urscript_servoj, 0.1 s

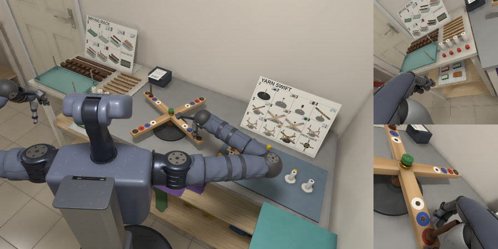R joints 81 86 -77 138 61 -71 63, 429 -308 121, 2 5 -100, 100 -10 2, 39, tips 15 18 124, 24 73 125, 7 72 125, -10 41 60, -22 40 55. L joints 82 98 -50 132 90 -82 37, 380 372 242, 0 0 -100, -100 0 0, 96, tips 15 12 123, 21 -106 124, 4 -106 125, -13 -107 122, -28 -104 102. Torso joints 618. Base. Camera -444 -218 1009, 72 -4 -69, 1 -100 7
servoj([1.4077, 1.5038, -1.3411, 2.4034, 1.0658, -1.2352, 1.0943]) # right
rq_move(150) # right
set_thumb([0.015, 0.018, 0.124]) # right
set_index([0.024, 0.073, 0.125]) # right
set_middle([0.007, 0.072, 0.125]) # right
set_ring([-0.010, 0.041, 0.060]) # right
set_little([-0.022, 0.040, 0.055]) # right
servoj([1.4252, 1.7033, -0.8804, 2.3084, 1.5757, -1.4365, 0.6398]) # left
rq_move(0) # left
set_thumb([0.015, 0.012, 0.123]) # left
set_index([0.021, -0.106, 0.124]) # left
set_middle([0.004, -0.106, 0.125]) # left
set_ring([-0.013, -0.107, 0.122]) # left
set_little([-0.028, -0.104, 0.102]) # left
set_torso([0.618])
set_base([0.000, 0.000, 0.0000])

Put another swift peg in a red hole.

servoj([1.4174, 1.5162, -1.3296, 2.4012, 1.0894, -1.2383, 1.0753]) # right
rq_move(144) # right
set_thumb([0.015, 0.015, 0.124]) # right
set_ring([-0.010, 0.041, 0.065]) # right
set_little([-0.021, 0.038, 0.057]) # right
set_base([0.000, 0.000, -0.0001])
